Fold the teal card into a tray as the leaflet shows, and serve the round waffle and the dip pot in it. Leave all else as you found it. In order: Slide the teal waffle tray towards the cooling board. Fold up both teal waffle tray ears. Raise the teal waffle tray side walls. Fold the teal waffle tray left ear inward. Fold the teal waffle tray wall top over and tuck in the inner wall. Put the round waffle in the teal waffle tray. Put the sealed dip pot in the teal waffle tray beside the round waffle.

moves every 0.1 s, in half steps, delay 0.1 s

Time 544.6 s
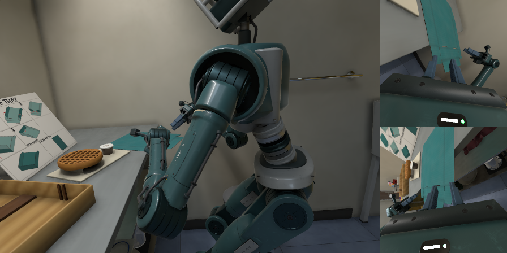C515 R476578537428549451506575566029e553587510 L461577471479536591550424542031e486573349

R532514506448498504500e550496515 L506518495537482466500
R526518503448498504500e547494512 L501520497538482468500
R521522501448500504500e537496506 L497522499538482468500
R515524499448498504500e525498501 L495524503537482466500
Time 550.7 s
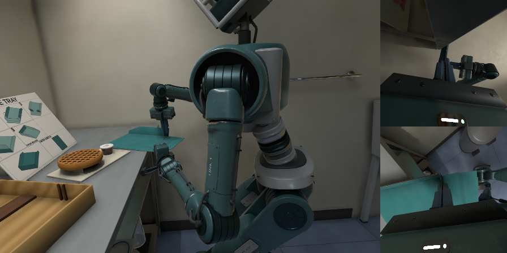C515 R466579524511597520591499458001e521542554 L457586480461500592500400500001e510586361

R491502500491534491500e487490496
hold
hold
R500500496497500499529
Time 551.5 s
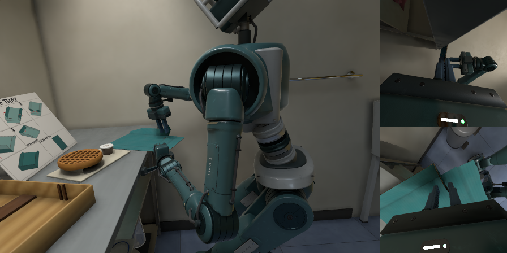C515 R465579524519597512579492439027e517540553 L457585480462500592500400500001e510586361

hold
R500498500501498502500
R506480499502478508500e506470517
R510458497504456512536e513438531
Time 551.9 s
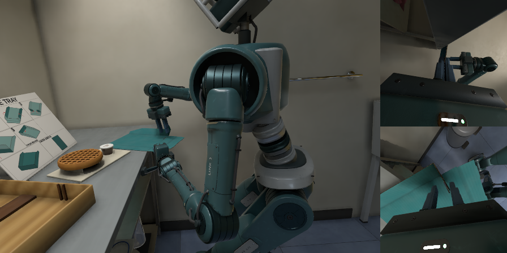C515 R465577524516598514584494445030e518537555 L457586480462500592500400500001e510586361

R505454502504448513500e515428530
R496464506504446513500e518432527 L500500500498500501500
R488476513504446512500e522454522 L500498500487500504500
R479486517500446509500e523480515 L500494500473500509500
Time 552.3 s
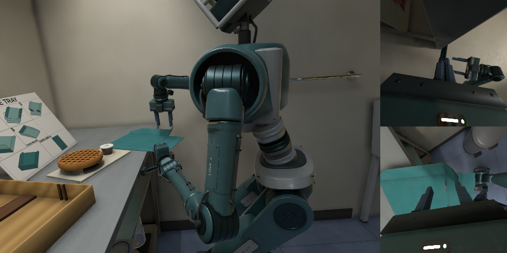C515 R465569525499598520599505483063e522523561 L457585480462503592502400504001e511586362

R472494521499446507500e521490512 L501494502465500511500
R470500524500444509500 L499496503463500512500
R466500526500444509500 L498496501464500513500e505508529
R465500524499446507500 L500494500466498513500
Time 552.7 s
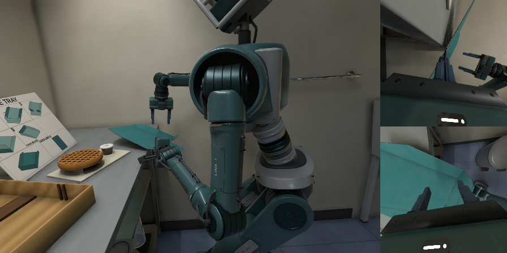C515 R459569530487598517597510521066e526522563 L457584480461522590510404527001e515588367

R465500524500444509500 L501494502465498511500
R468502525498444510500 L500494504465500511500e483502533
R468502525500446509500 L500494504466500513500
R467500523500444509500 L499494503466500513500
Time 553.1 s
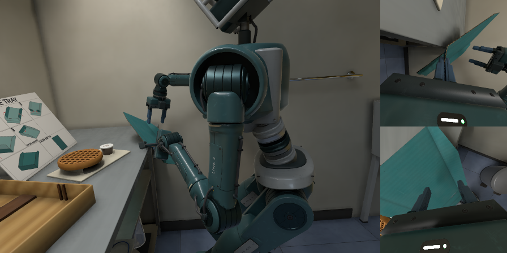C515 R452569536476597507580516559066e530522565 L457583481458541581518416551001e514589374

R469502522500444509500 L502496504465500511500
R470504520500446509500 L503496505465498511500
R472510516500450509500 L503496505466500513500
R473514513499458507500 L502496504466500513500
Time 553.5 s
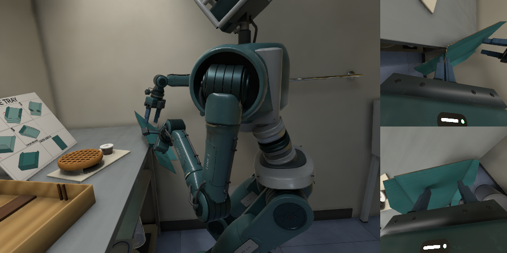C515 R444570541469595493543521588065e532523565 L458582482452558566526437573001e508588385

R472524507500476504500 L500498504463500512500
R474534502 L501500506463500512500e466488548
R478544500 L503500505463500512500
R479546497500500500460 L503498505463500512500
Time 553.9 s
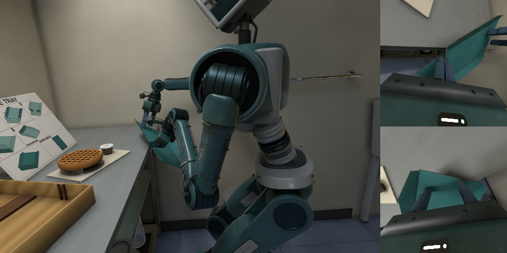C515 R439577542468594489533522592066e529526563 L458581482446569549530462587001e501586396

R486530498500500500460 L502498508464500513500e459480543
R495512498500500500460 L501496506464500513500e458478541
R497502495500500500460 L502498508466500513500e464476540
R498496496500500500460 L504502507468500512500e467474537
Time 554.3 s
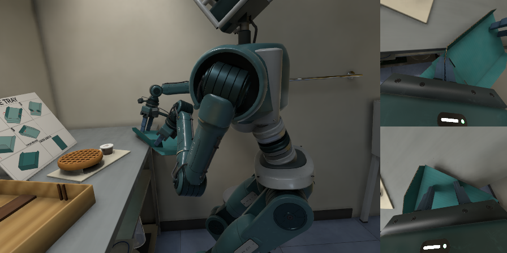C515 R437581542468594490533522592043e527528562 L458580484440574532533486594001e495583403

R499494498500500500461 L501502502477502507500
R499494498 L500502500489502501500
R501494497
L500500500497502499540
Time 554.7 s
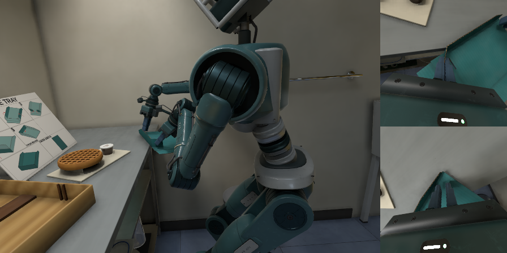C515 R437580541468594490533521592003e527528562 L459580484436574523533499594001e491579408

L501498497496518497540
L502496495496532493540
L496496487497526495534
L487498479
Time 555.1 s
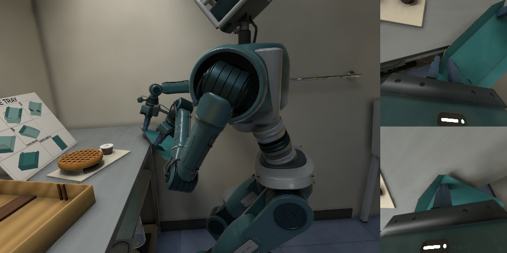C515 R437580541468594490533521592000e527528562 L459580483443576531547500588025e489579405

L478500482
R498500501 L468502489
R487500504500498500500 L453504505500498500500
R472498507500494500500 L441502521500494500500
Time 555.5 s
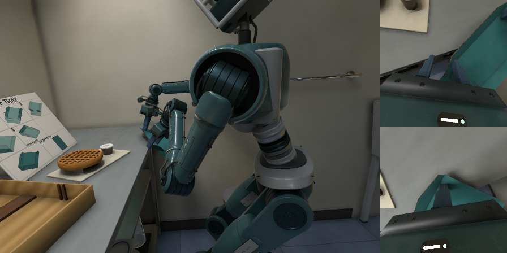C515 R436580542468594489533521592000e526528562 L451580481443576531549500587045e486579401

R456500511500492500500 L428502530500492500500
R440500514500490500500 L414500534500490500500
R432498516502488499500 L406500536500488500500e464462540
R432498516503488501500 L408500535500488500500e463460539
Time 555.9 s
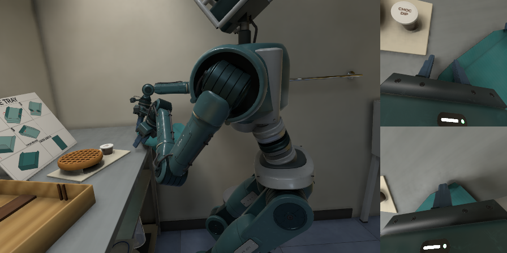C515 R424580545470594486526522594000e514528556 L433580488442577527542500591045e479573409

R440500514503488501500 L417500531500488500500
R450500512501490502500 L429500524500490500500
R464498509501494502500 L450498516501494502500
R479498506 L470498508501496502500
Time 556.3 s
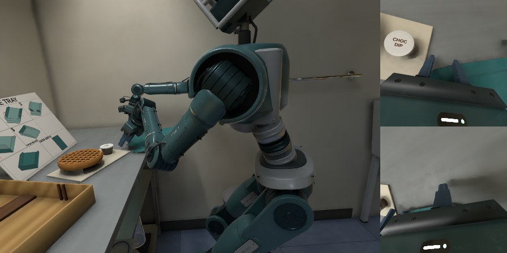C515 R413580547470594484519522596000e505527549 L418580493440577522535500594045e475566415

R490500503502498499500 L488500504
R496500502 L496500502
L498500501
hold
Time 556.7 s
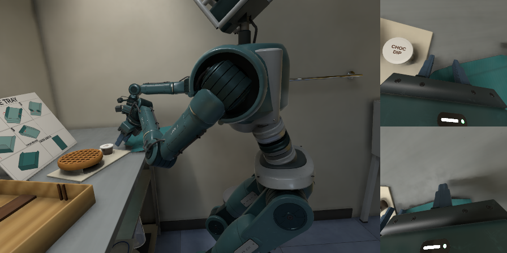C515 R412580548471594484517521596000e501526545 L416580494439577522534500594045e474564416

hold
R503470501499510503540
R509440500497522504540
R525440496496530502540
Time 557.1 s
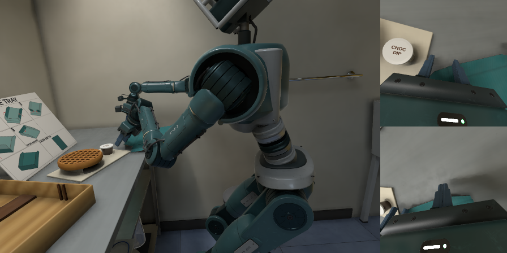C515 R412575548469594486522522595004e502526547 L415580494439576522534500594045e474564416

R543458492496536502540e549486545
R557470489495540503540e563488549
R568474488495540503540
R571478489495540503500
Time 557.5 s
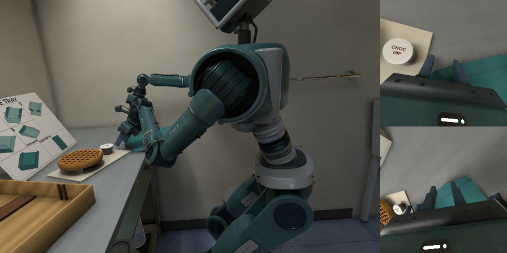C515 R422566546464593494548524584040e513522556 L416580494439576522534500594045e474564416

R570480487494542501500
R572482486494542501500
R572484486495540503500
R575488489495542503500
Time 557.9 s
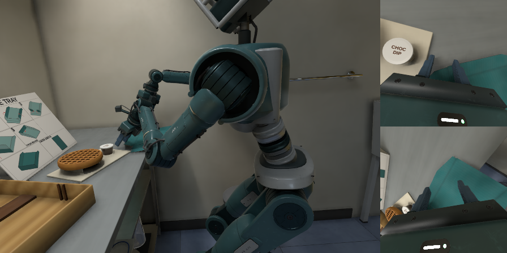C515 R440560543460592505573528562066e530521565 L416580494439576522534500594045e474564416

R579492487494542501500
R585498486496540500500e555490515
R589502485496538500500e559486515
R591506486496538502500
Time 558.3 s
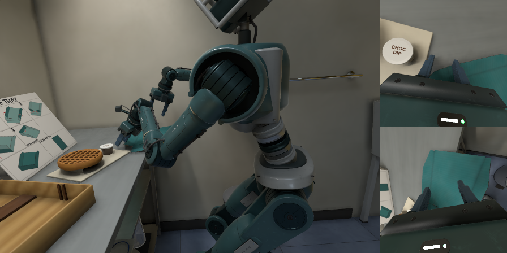C515 R456559540461591513587531539066e539520567 L416580494439576522534500594045e474564416

R589512486496538500500
R576518486496534500500
R563526488496530500500
R544536494497522499500
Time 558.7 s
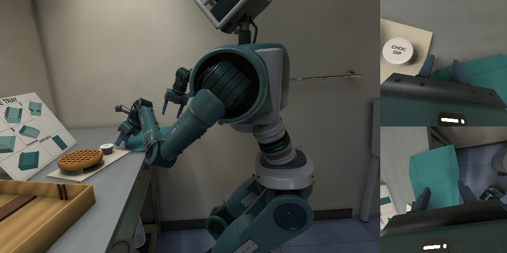C515 R474562536464591522593534513066e551518569 L416580494439576522534500594045e474564416

R525542496498514501500
R510530497
R504512498499502498500
hold
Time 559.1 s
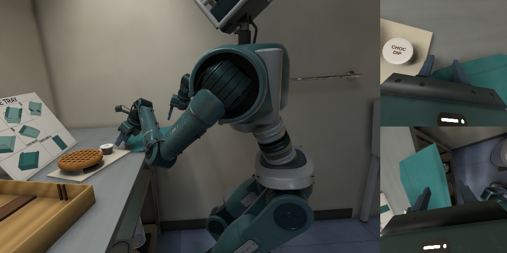C515 R479569535466591524594534504066e555520569 L416580494439576522534500594045e474564416

hold
hold
R494508496503504501500
R488516490505508502497
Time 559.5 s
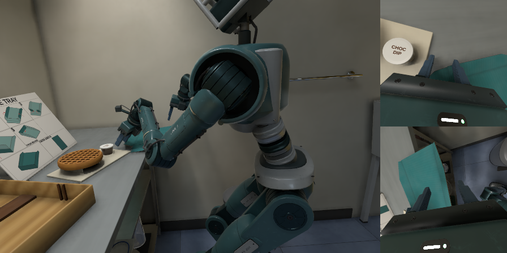C515 R479569535466591525594534504066e555520569 L416580494439576522534500594045e474564416

R487526491
R487530497502502499495
R489524501500500500500
R491516500500498500460
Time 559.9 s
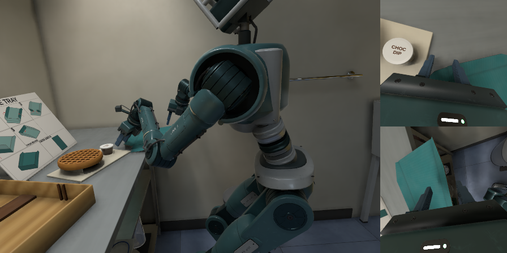C515 R476574534467590528594534501058e549523568 L416580494439576522534500594045e474564416

R493508499500500500460
R496502500500500500460
R496500500500500500460
hold
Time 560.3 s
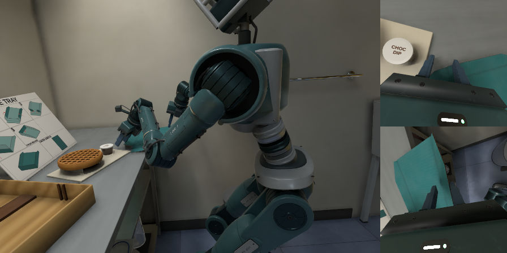C515 R475576534467590528594534502027e548524568 L416580494439576522534500594045e474564416

R497498499
R497496499
R497496499
R498498501
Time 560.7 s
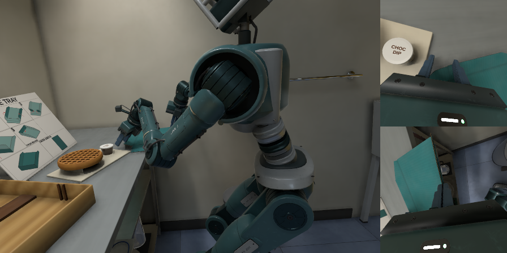C515 R474575534467590528594534502001e547524568 L416580494439576522534500594045e474564416

R498498501
hold
R498500501
hold
hold
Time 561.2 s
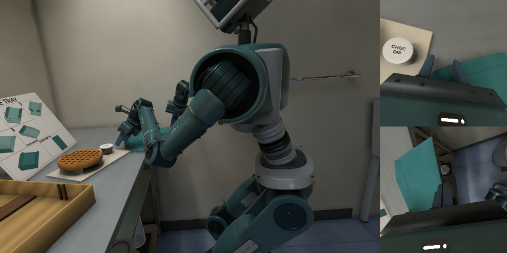C515 R474575534467590528594534503001e547524568 L416580494439576522534500594045e474564416

L500490500
L500476500
L501460502
R498502501 L500452500
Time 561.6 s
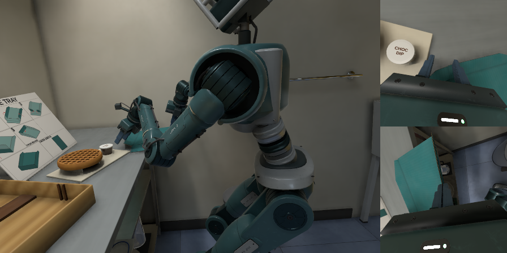C515 R473575534467590528594534502001e547524568 L416576494439576522534500594045e473564417

R492502506500496500500 L500454500
R483502515500490500500 L500464500
R470502524499482498500 L500480500
R459504530499474498500 L500494500
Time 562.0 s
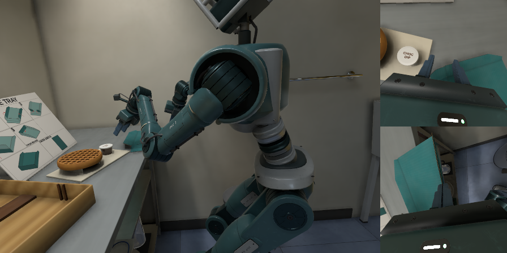C515 R470575537465590525594534510001e548524568 L416567494439576522534500594045e471560419

R445504534501466497500e494490501
R436504537501462497500
R432506534501460497500
R433506531502460499500
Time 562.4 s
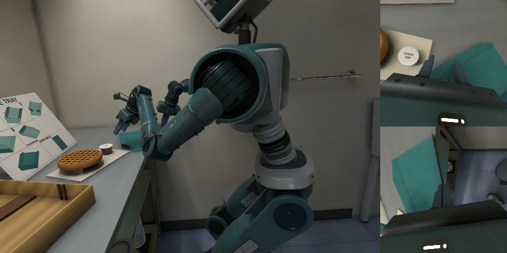C515 R458577544462591516589532532001e546523568 L416567494439576522534500594045e471560419

R430504526502458499500
R430504522503458496500
R432506516503460496500
R432506512504460498500
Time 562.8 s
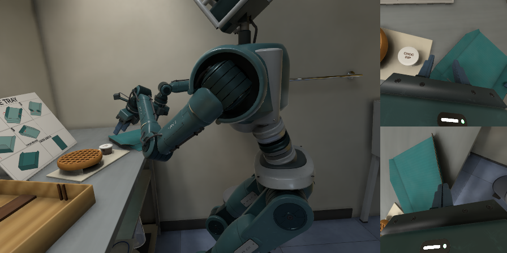C515 R443578550461592503575530559001e538524566 L416567494439576522534500594045e471560419

R432506507504458498500
R434506502504458498500
R436508498505460497500
R437510496507460496500
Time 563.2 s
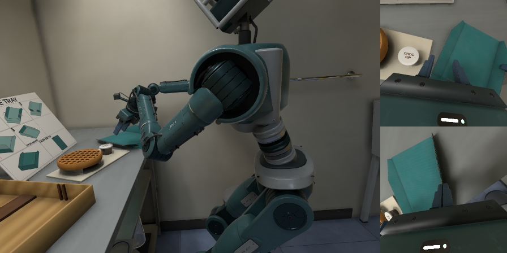C515 R428578551463592492553529579001e524526561 L416567494439576522534500594045e471560419

R439510490507458496500e428494455
R444510486510460497500
R454508485510466497500
R467508488508474498500
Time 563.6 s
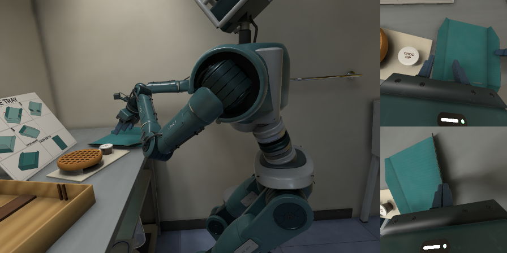C515 R415579549468593484528525593001e508525552 L416567494439576522534500594045e471560419

R481510494506484499500
R492510497506492499500
hold
hold
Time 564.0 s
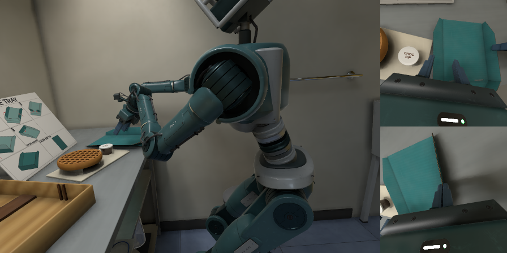C515 R411579547470594484518522596001e501525546 L416567494439576522534500594045e471560419

hold
hold
hold
L496502502
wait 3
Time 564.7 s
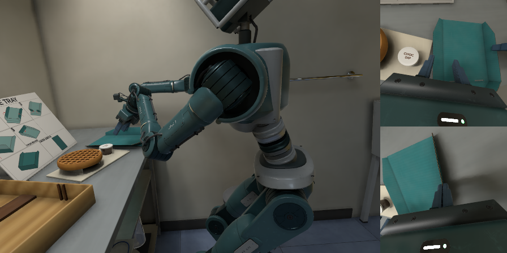C515 R411579547470594484518522596001e501524546 L416567494439576522534500594045e471560419

R502506504500498500500 L492504493
R504502504498498501500 L485508487
R512502505496500500500 L495516489500498500500
R520504508492500502500 L512524496
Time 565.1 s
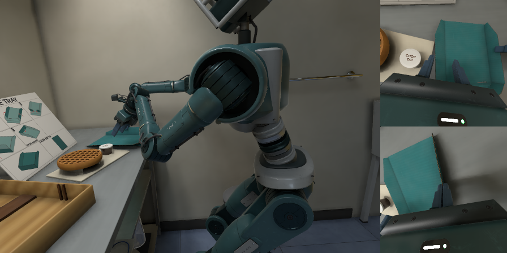C515 R412579547470593481517525595001e502525547 L414569492439576521533500594045e471561418

R521504512490500503500 L515532499500500500500
R518504509489500501500 L509538500
R514504506492500502500 L505540502
R509504504 L504536503
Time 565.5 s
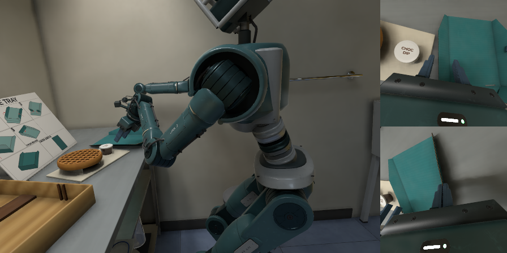C515 R416579549469591474517532593001e506526550 L416576492439576521533500594045e473564416

R504502503 L502528504
R501502502500500500500 L501516506
L503506514
L503500519e495490512
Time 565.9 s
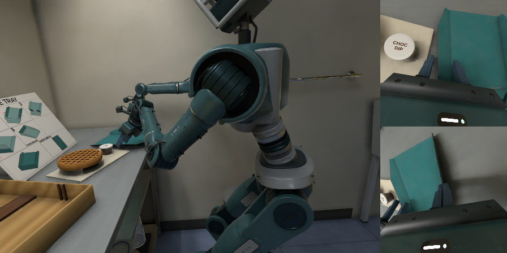C515 R417579549468591473517534592001e507527551 L417581494439576521533500594045e475565417

L500492518
L497488517
L500488522
L503488528
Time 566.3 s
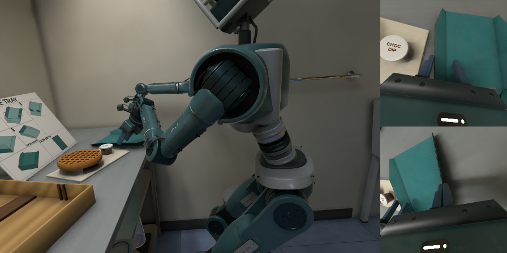C515 R417579550468591473518533593001e507527551 L417579497439576521533501594046e474563419

L505490533
L507492537e494474523
L508494538e488468520
R500502496500498500500 L508500538e488468520
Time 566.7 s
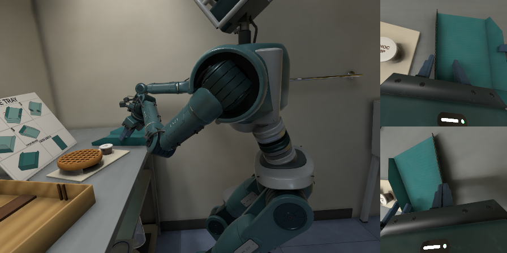C515 R417579550468591474518533593001e507527551 L418577505439576521533501594046e473557425

L505508533e490474516
L505516527
R497504495 L504528521
L502528517
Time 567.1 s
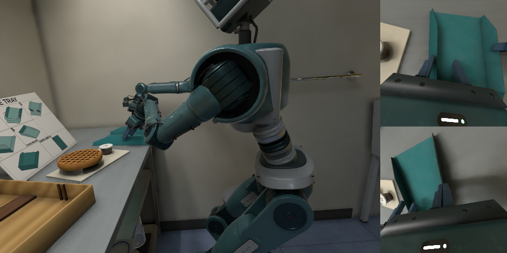C515 R417579550468591474518533593001e507527551 L419578510439576520533501595046e472553428

L502528508
L500530504
L499532503
hold
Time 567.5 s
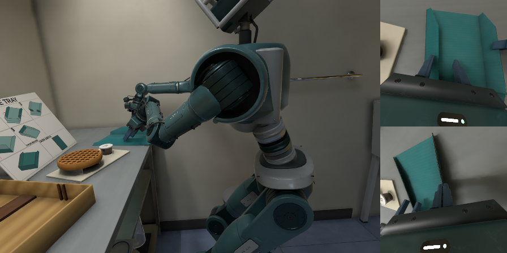C515 R417579550468591474518532593001e507527551 L419580512437575521533502594046e474553429

hold
L499522498
L497504490
L496486479
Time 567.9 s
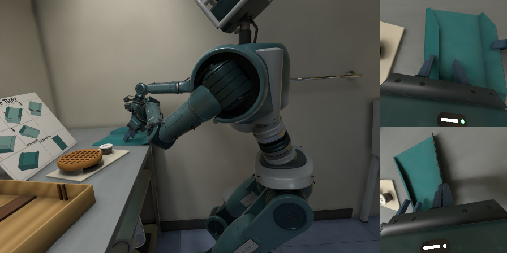C515 R417579550469591474517533593001e507527551 L419580511438576521533501594045e473553429

L492478466
L492478453
L503494447
L520510450
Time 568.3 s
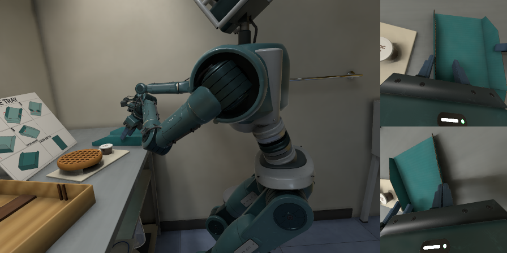C515 R417579550469591473517533593001e507527551 L418576503439576521533500594045e471556424

L554518460e510540457
L585518469
L599516479
L599512488
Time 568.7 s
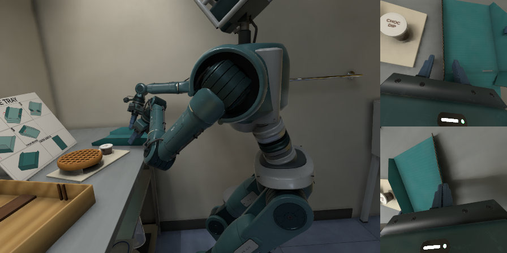C515 R417579550469591473517533593001e507527551 L432580495439576522534500594045e473564415

L581508506
L553506525
L528504542
L505502551
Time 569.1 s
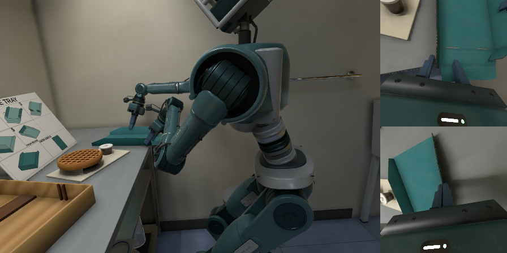C515 R417579549469591473517533593001e507527551 L448581498439576521533500594045e480569416

L487500549
L473500540e489472528
L463500530
L460500518
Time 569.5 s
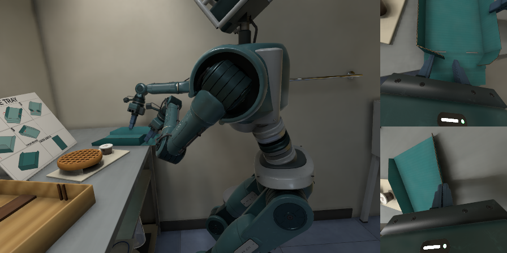C515 R417579549469591473517534593001e507527551 L443582508439576521533501594045e480563426

L473500509
L486500503
hold
hold
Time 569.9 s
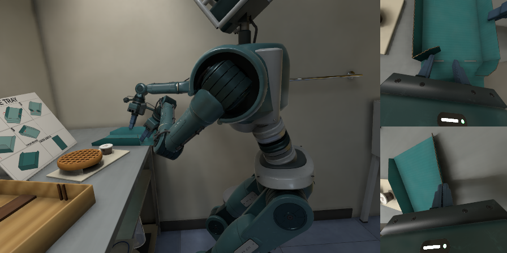C515 R417579549469591473517534593001e507527551 L439581509439577521533500594045e479561426

L500500500
hold
L506498499501502502495
L534492492495514512500
L562488485488526521500
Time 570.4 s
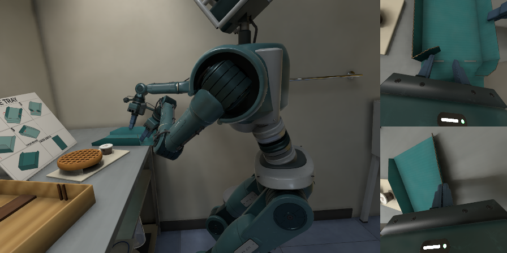C515 R417579549468591473517534593001e507527551 L439581509439576522534500594043e479561426

L567488486486534525500
L559494493483536529500
L547498499483536529500
L538500504483538529500
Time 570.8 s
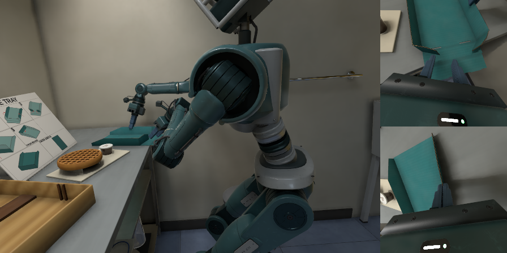C515 R417579549468591473517534593001e507527551 L454579507431565531556521580040e478566419

L534502505482540531500e475492481
L535504507482540531500e473488482
L536504509482540531500
L535506507484540530500
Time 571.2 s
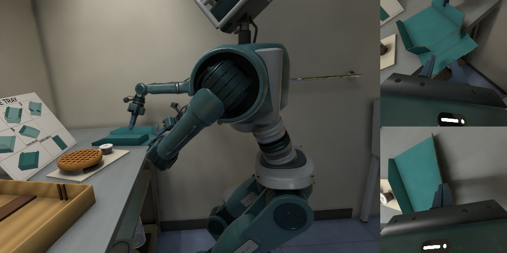C515 R417579549468591473517534593001e507527551 L461579508428555543568542560040e474565416

L530508507484540530500
L528514506484538530500
L522528509483538529500
L518546509481540530500
